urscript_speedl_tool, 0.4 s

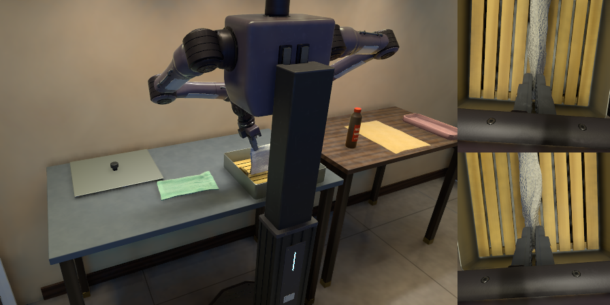R 314 652 1446, -31 94 -15, -43 0 90, 4. L 126 651 1356, 30 94 15, 43 0 -90, 4. Base. Camera 1630, 1 45 89, 100 -2 0

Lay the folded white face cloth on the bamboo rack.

speedl(in_tool([-0.042, 0.117, 0.117, 0.00, 0.00, 0.00]), a=5) # right
rq_move(255) # right
speedl(in_tool([-0.042, -0.116, 0.119, 0.00, 0.00, 0.00]), a=5) # left
rq_move(255) # left
set_base([0.000, 0.000, 0.000])
